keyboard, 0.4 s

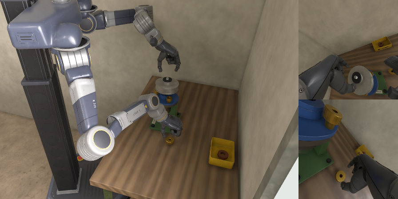R 120 765 792, 0 100 0, 99 0 13, 32, tips 15 14 125, 15 79 126, 7 43 74, -10 41 66, -22 40 60. L 100 508 952, 0 100 2, -99 0 -12, 37, tips 15 -11 124, 15 -82 126, 6 -44 74, -10 -40 66, -21 -39 59. Base. Camera 821, 1 58 81, 100 -2 0

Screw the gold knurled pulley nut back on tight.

R> a1 f5 w3 x1 L> x1
